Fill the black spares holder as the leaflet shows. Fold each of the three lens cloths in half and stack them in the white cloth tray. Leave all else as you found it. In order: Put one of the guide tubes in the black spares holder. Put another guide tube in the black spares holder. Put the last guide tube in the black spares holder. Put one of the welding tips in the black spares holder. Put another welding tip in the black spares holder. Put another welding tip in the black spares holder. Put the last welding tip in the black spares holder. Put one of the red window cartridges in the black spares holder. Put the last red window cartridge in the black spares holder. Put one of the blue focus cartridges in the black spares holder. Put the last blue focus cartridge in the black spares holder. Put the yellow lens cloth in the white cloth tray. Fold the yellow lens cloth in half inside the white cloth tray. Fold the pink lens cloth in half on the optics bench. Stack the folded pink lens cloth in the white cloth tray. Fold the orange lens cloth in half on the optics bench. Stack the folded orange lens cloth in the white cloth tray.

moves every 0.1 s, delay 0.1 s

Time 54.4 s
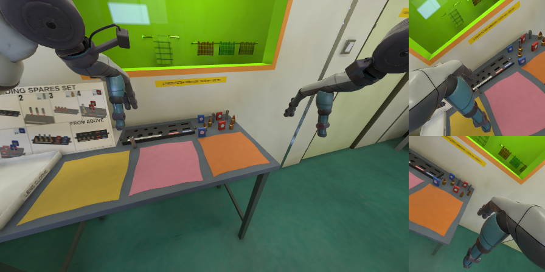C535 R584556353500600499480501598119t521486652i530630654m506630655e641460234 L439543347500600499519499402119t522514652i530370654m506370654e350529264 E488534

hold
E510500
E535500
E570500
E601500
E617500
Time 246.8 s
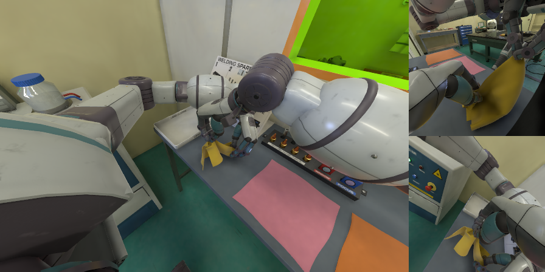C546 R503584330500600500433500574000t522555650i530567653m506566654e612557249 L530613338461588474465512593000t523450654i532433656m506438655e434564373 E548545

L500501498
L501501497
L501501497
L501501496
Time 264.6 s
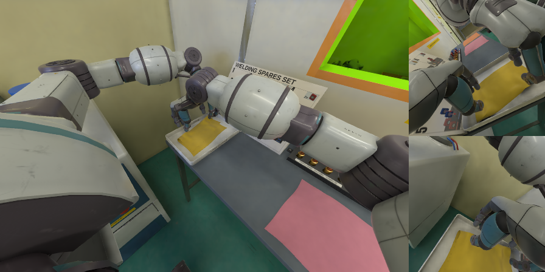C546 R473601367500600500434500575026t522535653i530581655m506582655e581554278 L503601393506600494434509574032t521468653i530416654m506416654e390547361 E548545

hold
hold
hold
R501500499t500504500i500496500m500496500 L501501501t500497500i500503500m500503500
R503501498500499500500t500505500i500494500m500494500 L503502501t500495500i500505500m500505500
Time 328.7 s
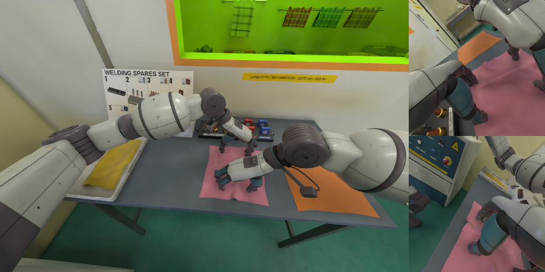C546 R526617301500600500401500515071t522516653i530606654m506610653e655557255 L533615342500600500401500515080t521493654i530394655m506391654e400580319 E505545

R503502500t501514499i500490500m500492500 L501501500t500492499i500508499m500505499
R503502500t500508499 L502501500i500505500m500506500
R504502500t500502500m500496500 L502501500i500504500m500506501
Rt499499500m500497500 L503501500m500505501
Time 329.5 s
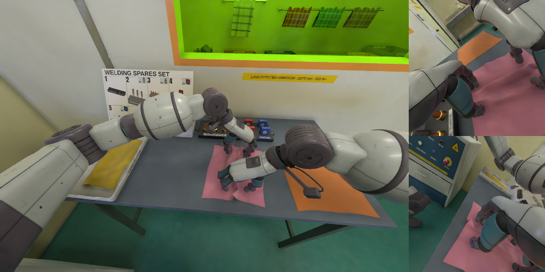C546 R527616301500600500401500515051t522528653i530600655m506599654e656556252 L534615341500600500401500515053t522479653i529406654m506405654e401580320 E505545

R503502500t500488500 L503501500i500501500
R503501500 Lm500501500
R503501500t500499500 L502501500
R502502500t500503500 L502501500
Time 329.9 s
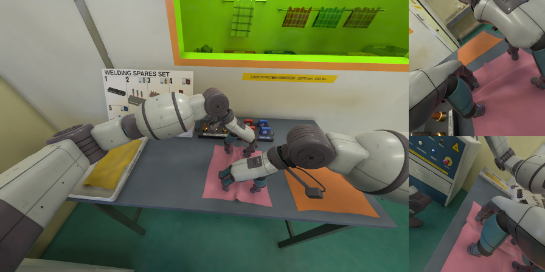C546 R528616301500600500401500515070t521511653i530603655m506601654e657556252 L535615341500600500401500515051t522480653i530409654m506407654e402580320 E505545

L502501500
R501501500i500497500 Lt500499500
hold
R501502500i500496500
Rt500501500
Ri500495500 Li500499500
Lm500501500
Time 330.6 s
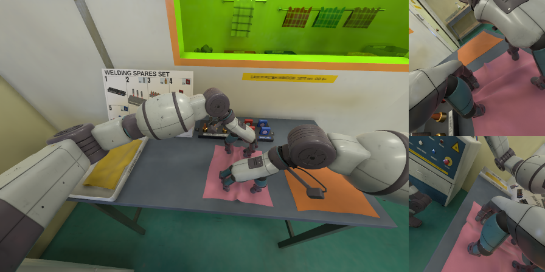C546 R529617301500600500401500515067t521514653i530603655m506601654e657556251 L536615341500600500401500515050t522480653i530410654m506408654e402580320 E505545

hold
Ri501494500
hold
Li500499501
Rt500501500i500494500 L501501500499500500500i500498501m500499500
L501502501498500501500i500496500m500497500
L501502501497500501500i500495500
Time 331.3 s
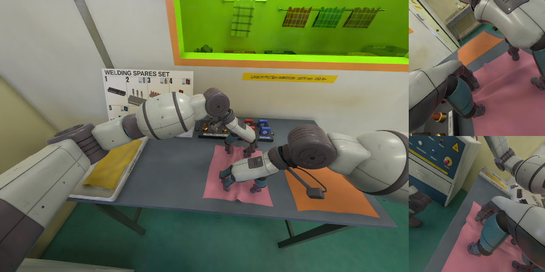C546 R529616301499600500401499516066t522514653i530602655m506601654e657556251 L536615341500600499401500515050t522479653i529410654m506408654e402580320 E505545

Lm500497500
L500502501i500496501m500496501
Lt499500500
Li501496500m500496501
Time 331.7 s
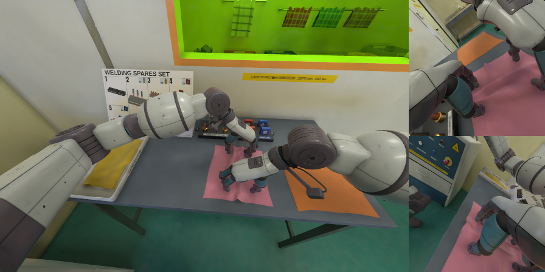C546 R529616301499600500401499516066t522515653i530601655m506601654e657556251 L536615341499600497401499515052t522479653i530406654m506407654e403580321 E505545

hold
Lm500496501
hold
Lm500495501
hold
Li499500500
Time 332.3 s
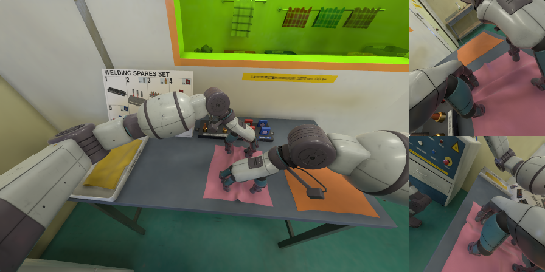C546 R529616301499600500401499516066t522515653i530601655m506601654e657556251 L536615342499600498401499515055t521480653i530403654m506406654e403580321 E505545

Li500487500m500489501
Lm500488502
Li500487500m501488502
Li500492499m502488501
L501502500i500496500m502488501
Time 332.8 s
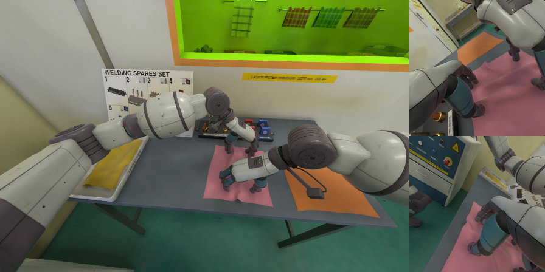C546 R529616301499600500401499516066t522515653i530601655m506601654e657556251 L536615342499600498401500515064t521480653i530390654m506401654e403580321 E505545

Ri499495499 L501502500499500501500m501487501
Li500500501m500487500
Li500500501m499487500
Rt500499500 Li500499501m497487500
